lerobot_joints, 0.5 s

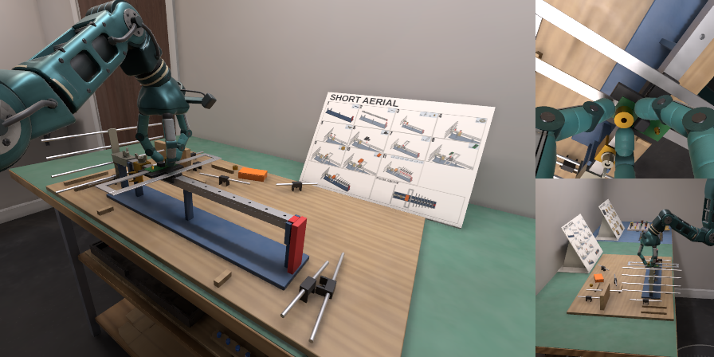R joints -24 -6 127 -14 -83 -161, 373 105 136, 1 1 -100, -100 -5 -1, 23, tips 0 -19 152, 17 10 152, -17 10 152. Torso joints 768. Base. Camera 46 -362 315, 78 50 -38, 56 -83 5
{"j1.pos": -24.4, "j2.pos": -5.9, "j3.pos": 127.3, "j4.pos": -13.8, "j5.pos": -82.9, "j6.pos": -161.2, "grip.pos": 15, "thumb_x.pos": 0.0, "thumb_y.pos": -19.4, "thumb_z.pos": 152.0, "index_x.pos": 17.1, "index_y.pos": 9.9, "index_z.pos": 151.9, "middle_x.pos": -17.0, "middle_y.pos": 9.8, "middle_z.pos": 151.9, "t1.pos": 768.1, "forward.pos": 0.0, "left.pos": 0.0, "turn_left.pos": 0.0}

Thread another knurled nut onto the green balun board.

{"j1.pos": -23.7, "j2.pos": -0.6, "j3.pos": 127.0, "j4.pos": -13.5, "j5.pos": -87.6, "j6.pos": -162.6, "grip.pos": 19, "thumb_x.pos": 0.0, "thumb_y.pos": -22.4, "thumb_z.pos": 153.0, "index_x.pos": 19.1, "index_y.pos": 10.9, "index_z.pos": 152.9, "middle_x.pos": -19.1, "middle_y.pos": 10.8, "middle_z.pos": 153.0, "t1.pos": 768.1, "forward.pos": 0.1, "left.pos": 0.0, "turn_left.pos": 0.0}
